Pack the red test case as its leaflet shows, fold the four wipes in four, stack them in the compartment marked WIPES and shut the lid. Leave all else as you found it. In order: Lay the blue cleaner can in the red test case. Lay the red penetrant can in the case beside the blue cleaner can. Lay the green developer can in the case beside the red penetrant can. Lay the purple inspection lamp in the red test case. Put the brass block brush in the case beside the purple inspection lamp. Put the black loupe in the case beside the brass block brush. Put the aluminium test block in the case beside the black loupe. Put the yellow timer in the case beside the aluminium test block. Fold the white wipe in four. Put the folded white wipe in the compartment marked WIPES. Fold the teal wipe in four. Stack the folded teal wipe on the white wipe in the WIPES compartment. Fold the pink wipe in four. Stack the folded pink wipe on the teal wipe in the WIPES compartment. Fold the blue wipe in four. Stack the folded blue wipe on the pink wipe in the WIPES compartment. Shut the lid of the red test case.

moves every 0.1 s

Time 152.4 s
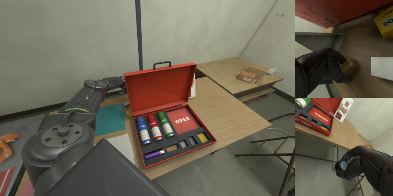C546 R625621242500600500518500598028t513518604i518559605m504560605r489553602l477555592e589595155 L473654400499598519401496513044t512489605i518433605m504432606r490431602l477431592e438576333 E535546

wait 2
Lt500497500i500503500m500503500r500503500l500501500
Lt500495500i500505500m500506500r500505500l500504500
Li500505500
Lt500495500i500505500m500506500r500505500l500503500
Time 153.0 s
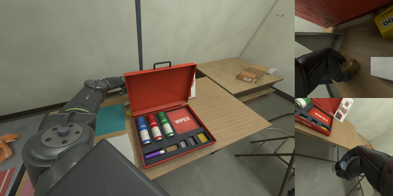C546 R625621242500600500518500598028t513518604i518559605m504560605r489553602l477555592e590595155 L473654400499598519401496513036t513485605i518436605m504437606r490436602l477434592e438576333 E535546

Lt500495500i500505500m500506500r500505500l499504500
Lt500495500i500505500m500506500r500505500
Lt500495500i500505500m500506500r500505500l500504500
Lt500495500i500505500m500506500r499505500l500505500
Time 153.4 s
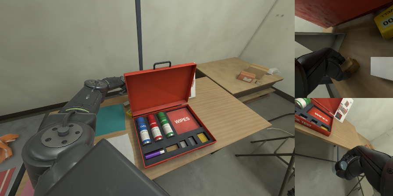C546 R625621242500600500518500598028t513518604i518559605m504560605r489553602l477555592e590595155 L473654400499598519401496513026t513481605i518442605m504443606r490441602l477438592e438576333 E535546

Lt500500499i500505500m500501500r499505500
Lt500497499i500501500m500502499r500506500l500506500
Lt501489497i500503498m500503498r500506500l500508500
Lt501481496i500506498m500505498r500502499
